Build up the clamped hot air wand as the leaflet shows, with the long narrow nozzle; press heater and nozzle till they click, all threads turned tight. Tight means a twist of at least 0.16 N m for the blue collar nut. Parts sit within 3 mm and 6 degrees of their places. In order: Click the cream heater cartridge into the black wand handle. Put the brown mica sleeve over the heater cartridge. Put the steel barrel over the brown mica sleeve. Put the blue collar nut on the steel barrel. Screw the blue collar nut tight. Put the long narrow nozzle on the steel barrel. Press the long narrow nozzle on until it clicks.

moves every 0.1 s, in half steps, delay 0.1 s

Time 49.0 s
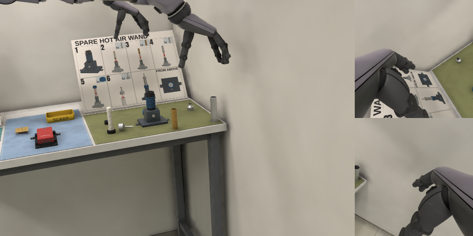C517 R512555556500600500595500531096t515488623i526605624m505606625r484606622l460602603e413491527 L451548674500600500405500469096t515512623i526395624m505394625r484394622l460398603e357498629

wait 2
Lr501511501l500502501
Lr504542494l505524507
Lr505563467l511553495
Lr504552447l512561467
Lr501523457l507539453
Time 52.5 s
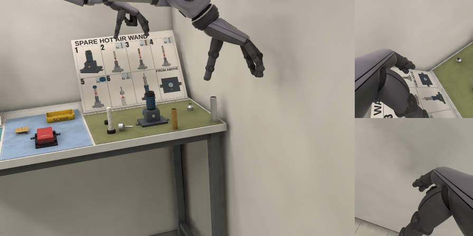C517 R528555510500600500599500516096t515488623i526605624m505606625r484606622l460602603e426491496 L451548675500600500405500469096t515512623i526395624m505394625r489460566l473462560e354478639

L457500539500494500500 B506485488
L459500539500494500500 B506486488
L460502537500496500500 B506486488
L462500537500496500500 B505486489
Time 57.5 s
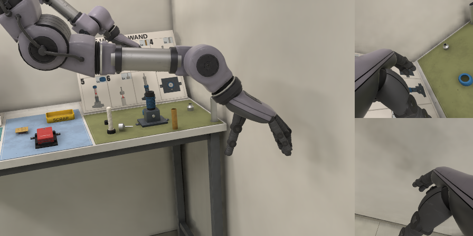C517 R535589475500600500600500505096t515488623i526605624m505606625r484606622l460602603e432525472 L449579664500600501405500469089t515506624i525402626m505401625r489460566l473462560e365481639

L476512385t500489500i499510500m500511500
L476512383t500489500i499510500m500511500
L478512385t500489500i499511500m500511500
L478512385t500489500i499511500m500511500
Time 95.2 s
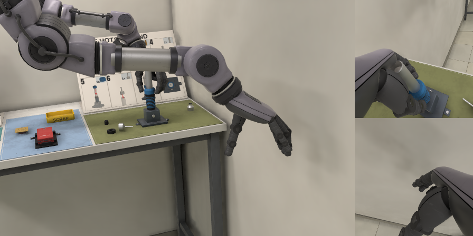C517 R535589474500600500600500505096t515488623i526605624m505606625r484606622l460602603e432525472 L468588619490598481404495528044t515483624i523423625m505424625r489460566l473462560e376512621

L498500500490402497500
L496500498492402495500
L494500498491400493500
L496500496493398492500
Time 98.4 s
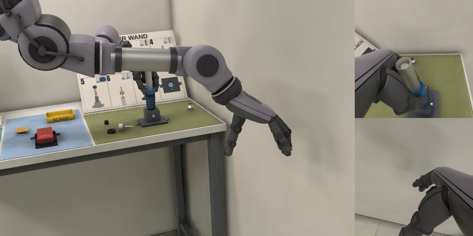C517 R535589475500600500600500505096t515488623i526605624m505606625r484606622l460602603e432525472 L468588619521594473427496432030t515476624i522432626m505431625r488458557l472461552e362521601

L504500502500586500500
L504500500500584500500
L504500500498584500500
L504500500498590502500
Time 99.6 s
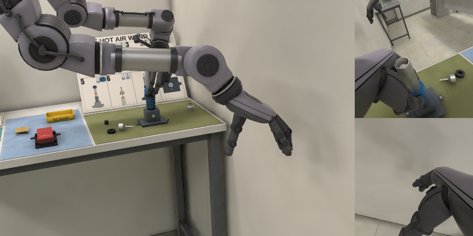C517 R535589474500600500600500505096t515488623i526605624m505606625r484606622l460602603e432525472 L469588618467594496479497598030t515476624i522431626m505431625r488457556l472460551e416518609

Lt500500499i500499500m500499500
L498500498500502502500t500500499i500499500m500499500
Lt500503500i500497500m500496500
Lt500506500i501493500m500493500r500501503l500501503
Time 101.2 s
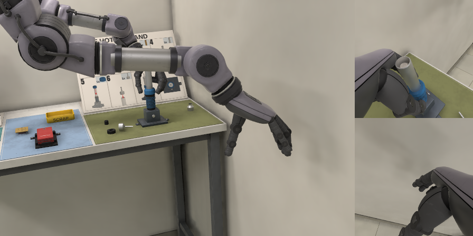C517 R535589474500600500600500505096t515488623i526605624m505606625r484606622l460602603e432525472 L468588619494594466400495504044t515483624i523424625m505424625r489460566l473462559e374511622

L496500494500418498500
L496500494500414498500
L496500496502408500500
L498500494502404500500
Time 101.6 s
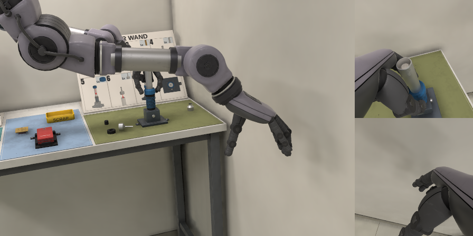C517 R535589474500600500600500505096t515488623i526605624m505606625r484606622l460602603e432525472 L468588619516594469417495444044t515483624i523424625m505424625r489460566l473462559e363518607

L500500496502396500500
L498502494502392500500
L499500492502392500500
L502500494500390500500
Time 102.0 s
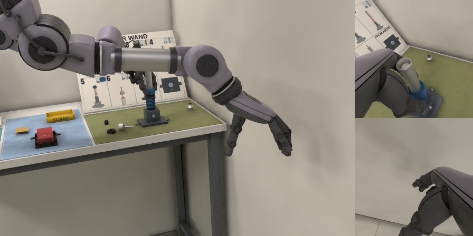C517 R535589474500600500600500505096t515488623i526605624m505606625r484606622l460602603e432525472 L468588619532594488478495403044t515483624i523424625m505424625r489460566l473462559e367530584

L504500494500392500500
L504500494502392502500t500497500i500502500m500503500
L504500494500392504500t500495500i500504500m500505500
L504500494500398504500
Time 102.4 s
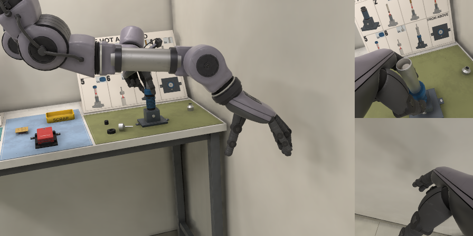C517 R535589474500600500600500505096t515488623i526605624m505606625r484606622l460602603e432525472 L468588618532594515555495416043t515482624i523424625m505424625r489460566l473462559e388535570

L504498496500416504500t500496500i500504500m500505500
L502498498500442502500t500497500i500504500m500505500
L500498500500472502500t501500500
L500500500t501501500i500503500m500499500
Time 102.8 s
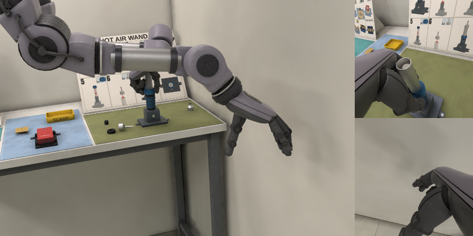C517 R535589474500600500600500505096t515488623i526605624m505606625r484606622l460602603e432525472 L468588618516594530593496463034t514478624i523429625m505430625r489460566l473462559e408533571

Li500503500
Li500501501m500499500
L500500500500514500500t500494499i500501500m500505499r500500499
L498500502500542500500t500490498i500503499m500507498r500500497l500500497
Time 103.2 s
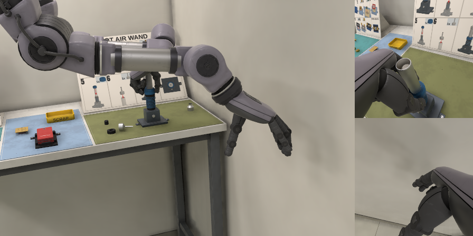C517 R535589474500600500600500505096t515488623i526605624m505606625r484606622l460602603e432525472 L468588618515594531594496466034t515479624i522431625m505429625r489460566l473462559e409533571

L496502502500570500500t500491499m500506499
L496502504500592498500t500491499i500504499r500500497
L496500504500606498500t500489498i500504499m500506498r500500497l500500498
L496500504500608498500t501487497i500505499m500507498l500500498
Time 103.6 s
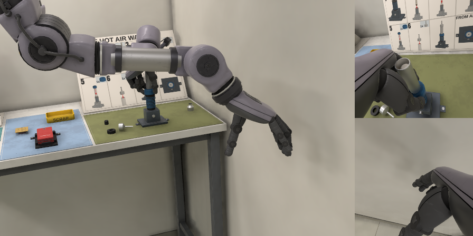C517 R535589474500600500600500505096t515488623i526605624m505606625r484606622l460602603e432525472 L468588618527594520568496427031t515477624i522431625m505431625r489460563l473462556e394535570

L498502506500610498500t501486497i500506499m500508498r500500497l500500498
L500500506502608498500t500484496i499507498m500509497r500500497l500499498
L500500504500608498500l500499498
L502500504500610498500r500499497l500499498
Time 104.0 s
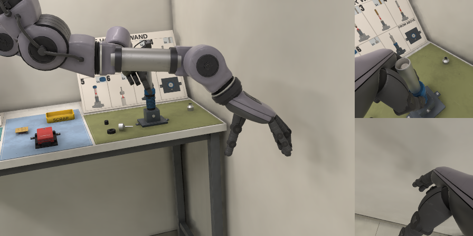C517 R535589474500600500600500505096t515488623i526605624m505606625r484606622l460602603e432525472 L468588618533594495495496400030t516477624i522431625m505431625r489460560l473462554e371532579

L502500504498604498500l500499498
L502500504498600498500
L502500504498594498500r500499499l500499499
L502500502498590498500
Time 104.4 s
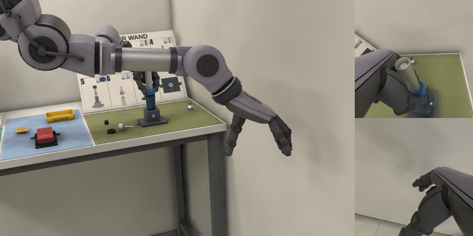C517 R535589474500600500600500505096t515488623i526605624m505606625r484606622l460602603e432525472 L468588618520594473426496433030t515476624i522431625m505431625r488459557l472460551e362521602

L504502502498584500500
L504502502498582500500
L504500500500586500500
L504500498500590502500
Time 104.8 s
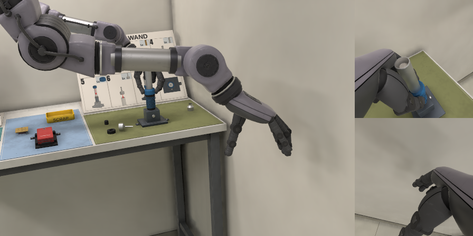C517 R535589474500600500600500505096t515488623i526605624m505606625r484606622l460602603e432525472 L469589618500594466400497491030t515476624i522431625m505431625r488458556l472460551e370512619

L504500498498600502500
L504500496496604500500
L504500496498608500500
L504500494500610500500
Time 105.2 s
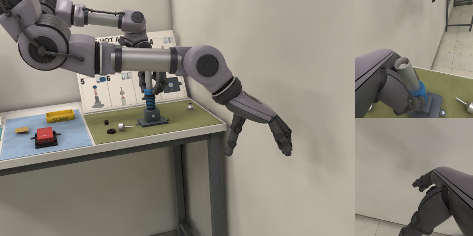C517 R535589474500600500600500505096t515488623i526605624m505606625r484606622l460602603e432525472 L469589618478594475419497558030t516476624i522431625m505431625r488458556l472460551e391514620

L502500494500606502500t500490498i500504499m500506498r500499500
L500498494498590504500t500498500i500501500m500501500r500499500
L500498494498568504500t500501500i500499500m500499500r500501500
L500498496500536502500r500501500
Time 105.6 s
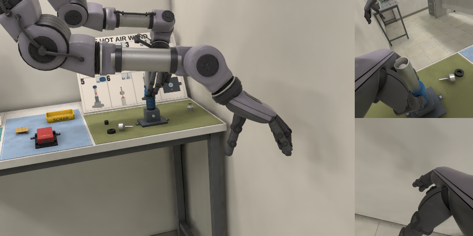C517 R535589474500600500600500505096t515488623i526605624m505606625r484606622l460602603e432525472 L469589618467594496480497598031t516477624i522431625m505430625r488457556l472460551e417518609

Lt499500500i500499500m500499500
L500500500500502502500t499500500i500499500m500499500
Lt499503500i500496500m500496500
Lt500504500m500496500
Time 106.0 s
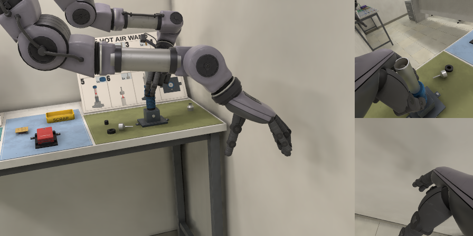C517 R535589474500600500600500505096t515488623i526605624m505606625r484606622l460602603e432525472 L469588618466594501496497600034t516479624i523429625m505429625r488458556l472460551e422518605

Lt500504499
L498500500500496500500t500502500m500498500r500501503l500501503
L500500502500474500500i500499500m500498500r500501505l501502505
L498500504500446500500i500498500r500501507l501502506
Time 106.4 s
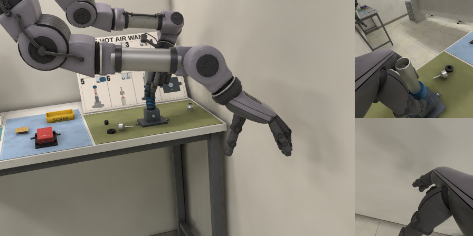C517 R535589474500600500600500505096t515488623i526605624m505606625r484606622l460602603e432525472 L469588618466594501495497600042t515483624i523426625m505425625r488458557l472460552e422518605

L496500506500420500500r500501506
L496500506500402500500r500501505l500501503
L496500504498394500500r500500503l500500502
L494500504498390500500l500500502
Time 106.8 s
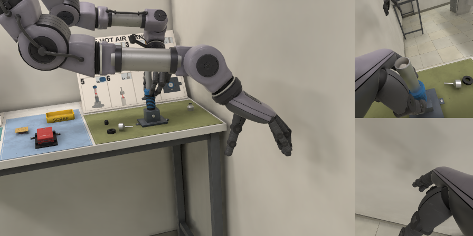C517 R535589474500600500600500505096t515488623i526605624m505606625r484606622l460602603e432525472 L469589618469594485445496583044t515483624i523424625m505424625r489460564l473462558e404517615

L494500502498394498500
L494500500500398498500i500500501
L494500500500404498500
L496500498500412496500
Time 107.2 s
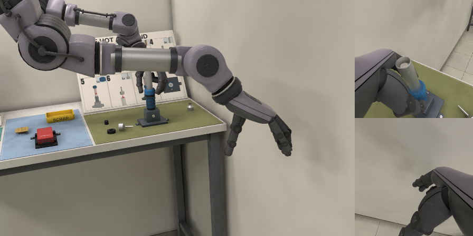C517 R535589474500600500600500505096t515488623i526605624m505606625r484606622l460602603e432525472 L468589619488594468402495519044t515483624i523424625m505423625r489460566l473462559e378511622

L498500496500414496500
L496500494500416498500
L496500494500414498500
L498500496500410498500
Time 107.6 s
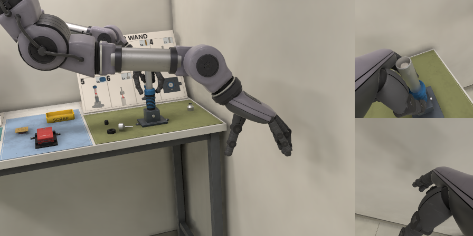C517 R535589474500600500600500505096t515488623i526605624m505606625r484606622l460602603e432525472 L468589619511594467410495457044t515483624i523424626m505423625r489460566l473462560e364516611

L498500494502402498500
L500500494502396500500
L500500494502394500500
L500500494502392500500
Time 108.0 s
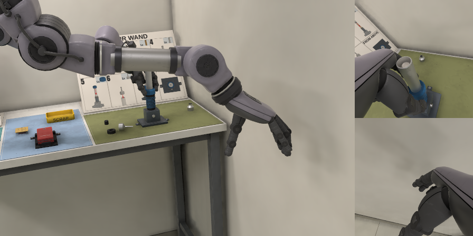C517 R535589474500600500600500505096t515488623i526605624m505606625r484606622l460602603e432525472 L468589618530594482461495408044t515483624i523424626m505423625r489460566l473462560e364527589

L500500494500392502500
L501500492500388502500i500502500
L506500494502390502500t500496500i500505500m500504500
L506500494500392502500t500495500i499506500m500505500
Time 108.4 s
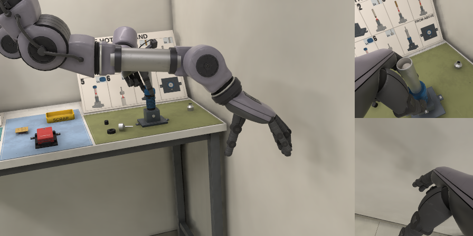C517 R535589474500600500600500505096t515488623i526605624m505606625r484606622l460602603e432525472 L468588618533594509539495408044t515483624i523424626m505423625r489460566l473462560e383535572

L504498496500402502500i499506500m500505500
L504498496500418504500t500496500i499507500m500505500
L502498498500444504500t500496500i499507499m500505500
L502498498500474502500t500501500i500502499m500505500
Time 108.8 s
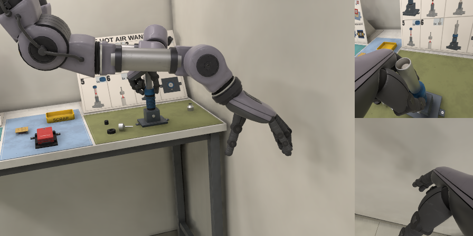C517 R535589474500600500600500505096t515488623i526605624m505606625r484606622l460602603e432525472 L468588618519594529590495456033t515479624i522431626m505429625r489460566l473462560e405534570

L500500498t500496499i500505498m500502499
Lt501489498i499508498m500504498r500500498l500500498
Lt502482496i499511498m500506498r500500497
L500500500500518500500t502482496m500507498l500500497
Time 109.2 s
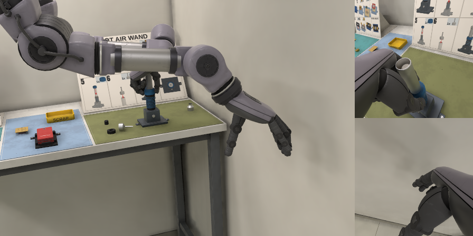C517 R535589474500600500600500505096t515488623i526605624m505606625r484606622l460602603e432525472 L468588618515594531594496466032t515478624i522432625m505431625r489460566l473462559e409533571

L498500500500546500500t502482496i499512497r500500497
L496500502500572500500t502485497i499511497r500500497l500500498
L496500504500594500500t501489498i499510498m500505499l500500498
L496500504500606498500t501486497m500506498r500500497l500500498
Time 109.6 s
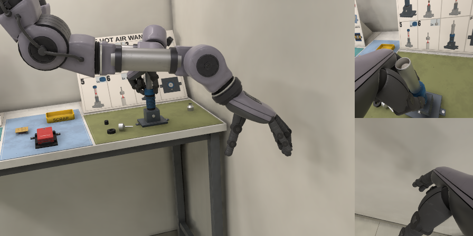C517 R535589474500600500600500505096t515488623i526605624m505606625r484606622l460602603e432525472 L468588618523594525579496439030t515477624i522432626m505431625r489460562l473462556e400535569

L498500506500610498500t501484496i499511497l500500498
L500500506500606498500t501482496i499512497m500507498r500499497l500499498
L500500504500606498500m500507498l500499498
L500500504500608498500r500499498l500499498
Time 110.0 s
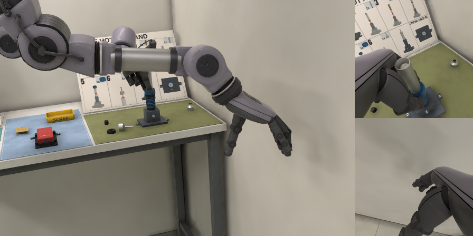C517 R535589474500600500600500505096t515488623i526605624m505606625r484606622l460602603e432525472 L468588619534594500512496401030t515477624i522433626m505432625r488459559l473462554e376533576

L502500504500608498500r500499498
L502500504498604498500
L502500502498600498500r500499499l500499499
L502500502498594498500
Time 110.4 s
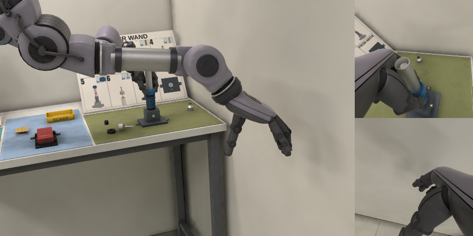C517 R535589474500600500600500505096t515488623i526605624m505606625r484606622l460602603e432525472 L468589619524594476438496422030t515477624i522432626m505432625r488458556l473461552e363524597

L502502502498586498500
L502502502498584500500
L502502500498584502500
L504502500498588502500
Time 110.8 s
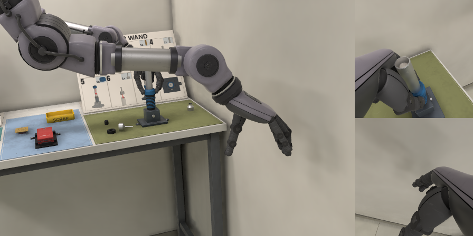C517 R535589474500600500600500505096t515488623i526605624m505606625r484606622l460602603e432525472 L469589619505594466403497477030t515477624i522432626m505432625r488457556l472460551e367514616

L504500498498592500500
L502500496498600500500
L502500496498604500500
L502500496498606500500
